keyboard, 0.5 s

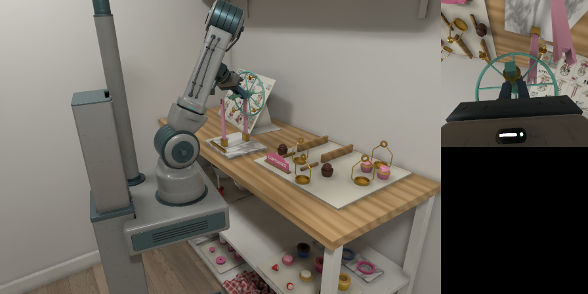R 81 354 1375, 62 72 32, -63 21 74, 12. Base. Camera 1464, -2 39 92, 100 5 0

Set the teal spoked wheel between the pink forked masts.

> a28 r5 w34 i10 e10 j4 x12
